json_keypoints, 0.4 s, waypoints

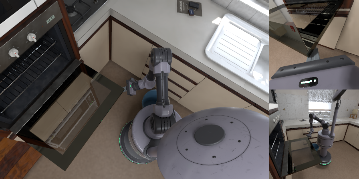R 386 -117 696, 63 49 -60, 61 -79 0, 0. Camera 163 286 1939, 9 -37 -93, -84 -53 13
{"arm": {"points": [310.6, -175.5, 768.0, 380.4, -108.9, 695.9, 392.6, -124.8, 695.9]}}

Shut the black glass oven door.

{"arm": {"points": [318.5, -170.8, 836.8, 388.8, -103.5, 765.9, 401.1, -119.3, 765.9]}}
